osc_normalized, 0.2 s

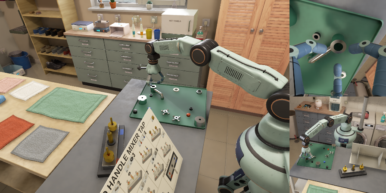R 621 -322 68, 1 1 -100, -22 -98 -1, 47, tips 0 -31 133, 27 16 133, -28 16 132. Base. Camera 262 685 738, 32 -75 -59, -93 -36 -5

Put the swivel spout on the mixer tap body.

[0.006, -0.002, -0.121, 0.000, 0.000, 0.000, 0.38, 0.000, 0.000, 0.000, 0.000, 0.000, 0.000, 0.000, 0.000, 0.000, 0.000, 0.000, 0.000]
